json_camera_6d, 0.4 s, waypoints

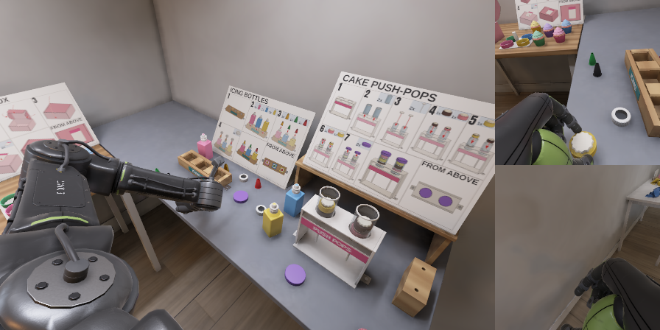R 669 300 209, 24 29 93, 92 24 -31, 26, tips 15 18 124, 15 75 126, 6 43 74, -10 40 66, -21 39 59. L -158 122 782, 15 42 89, 95 20 -26, 18, tips 15 -24 124, 16 -69 125, 7 -44 66, -10 -41 59, -22 -41 54. Base. Head 42 38. Camera 1413, 0 -79 -61
{"right": {"position": [0.669, 0.300, 0.209], "rotation": [0.317, -0.925, 0.208, 0.918, 0.244, -0.311], "gripper": 0.026, "thumb": [0.015, 0.018, 0.124], "index": [0.015, 0.075, 0.126], "middle": [0.006, 0.043, 0.074], "ring": [-0.010, 0.040, 0.066], "little": [-0.021, 0.039, 0.059]}, "left": {"position": [-0.158, 0.122, 0.782], "rotation": [0.284, -0.884, 0.371, 0.946, 0.196, -0.257], "gripper": 0.018, "thumb": [0.015, -0.024, 0.124], "index": [0.016, -0.069, 0.125], "middle": [0.007, -0.044, 0.066], "ring": [-0.010, -0.041, 0.059], "little": [-0.022, -0.041, 0.054]}, "base": [0.000, 0.000, 0.000], "head": [0.730, 0.658]}

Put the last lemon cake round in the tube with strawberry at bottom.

{"right": {"position": [0.669, 0.300, 0.209], "rotation": [0.317, -0.925, 0.207, 0.918, 0.245, -0.311], "gripper": 0.026, "thumb": [0.015, 0.018, 0.124], "index": [0.015, 0.075, 0.126], "middle": [0.006, 0.043, 0.074], "ring": [-0.010, 0.040, 0.066], "little": [-0.021, 0.039, 0.059]}, "left": {"position": [-0.053, 0.086, 0.694], "rotation": [0.482, -0.827, 0.290, 0.837, 0.336, -0.433], "gripper": 0.003, "thumb": [0.016, -0.028, 0.123], "index": [0.016, -0.065, 0.124], "middle": [0.007, -0.044, 0.066], "ring": [-0.010, -0.041, 0.059], "little": [-0.021, -0.041, 0.054]}, "base": [0.000, 0.000, 0.000], "head": [0.728, 0.658]}
